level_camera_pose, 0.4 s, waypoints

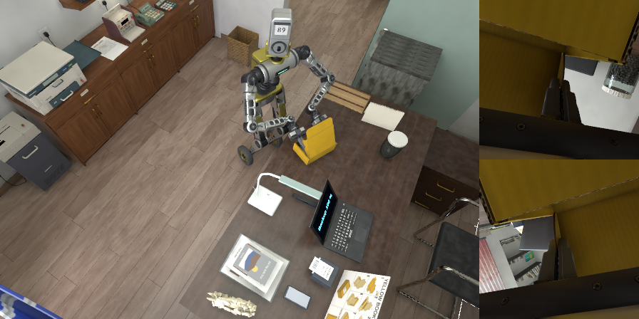R 435 1658 1088, 45 24 -86, 89 -5 45, 2. L 618 1658 1201, 56 24 -79, 81 4 59, 2. Base. Camera 2540, 0 86 51, 100 0 0
R609915522545524414589495545002 L654915550556524421581504559002 B500500500

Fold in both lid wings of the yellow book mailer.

R608918523546518413589495546000 L654918551556518419581505558000
